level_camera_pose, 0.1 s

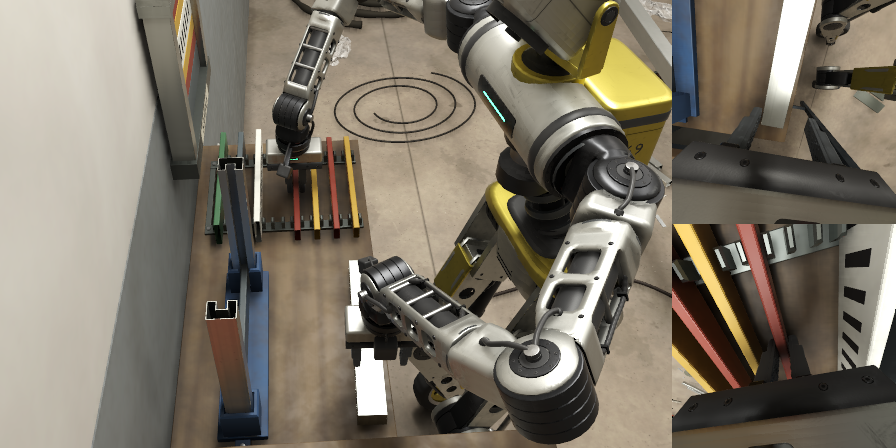R -86 1029 1115, 0 100 9, -100 0 -6, 15. L 68 933 622, 0 99 12, 100 0 3, 61. Base. Camera 1790, 0 72 70, 100 0 0
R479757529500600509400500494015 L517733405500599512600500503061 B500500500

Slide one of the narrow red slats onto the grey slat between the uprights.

R479757529499600509400500494000
